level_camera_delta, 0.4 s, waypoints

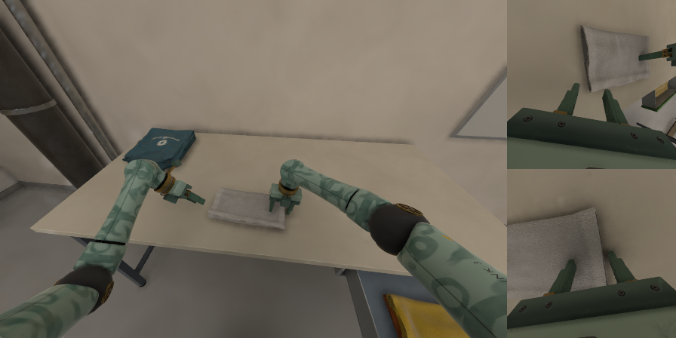R 106 565 416, -12 99 1, 99 12 -12, 60. L -210 502 412, 58 80 14, 75 -45 -48, 44. Base. Head 7 40. Camera 1402, 0 64 77, 100 0 0

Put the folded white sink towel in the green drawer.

R500503500500500499500 L499507525465475466500 B500500500 E501500
